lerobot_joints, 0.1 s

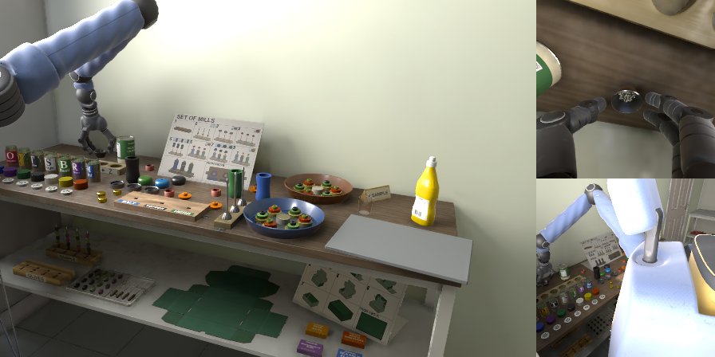R joints -54 140 35 110 -50 -4 80, 814 -368 37, 32 -10 -94, 31 95 1, 63, tips 0 -44 176, 15 42 178, -15 42 178. Torso joints 548. Base. Camera -1200 -716 577, 93 -19 -32, -18 -98 5
{"j1.pos": -54.0, "j2.pos": 139.6, "j3.pos": 34.8, "j4.pos": 110.0, "j5.pos": -49.7, "j6.pos": -4.0, "j7.pos": 79.9, "grip.pos": 41, "thumb_x.pos": 0.0, "thumb_y.pos": -43.6, "thumb_z.pos": 176.3, "index_x.pos": 15.2, "index_y.pos": 41.6, "index_z.pos": 178.0, "middle_x.pos": -15.2, "middle_y.pos": 41.7, "middle_z.pos": 177.7, "t1.pos": 548.0, "forward.pos": 0.0, "left.pos": 0.0, "turn_left.pos": 0.0}

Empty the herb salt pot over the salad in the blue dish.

{"j1.pos": -54.6, "j2.pos": 139.6, "j3.pos": 34.7, "j4.pos": 110.0, "j5.pos": -49.2, "j6.pos": -4.7, "j7.pos": 79.8, "grip.pos": 36, "thumb_x.pos": 0.0, "thumb_y.pos": -39.1, "thumb_z.pos": 176.3, "index_x.pos": 15.2, "index_y.pos": 37.1, "index_z.pos": 178.0, "middle_x.pos": -15.2, "middle_y.pos": 37.7, "middle_z.pos": 177.7, "t1.pos": 548.1, "forward.pos": 0.0, "left.pos": 0.0, "turn_left.pos": 0.0}
